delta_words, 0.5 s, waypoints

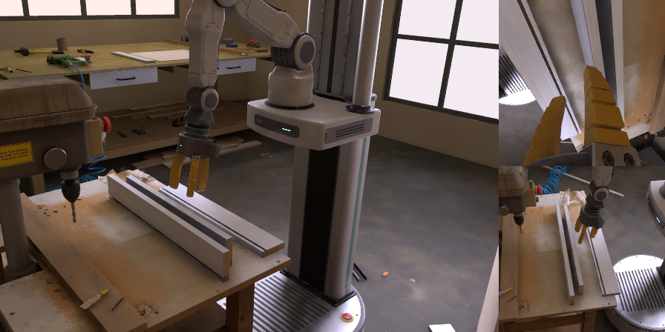R -145 499 1119, -15 98 -14, -72 -20 -66, 58. Camera 599, 1 36 93, 100 -3 0

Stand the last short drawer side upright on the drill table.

R right 71 down 41 away 42 tipnear 11 ccw 4 tipleft 10 open 14
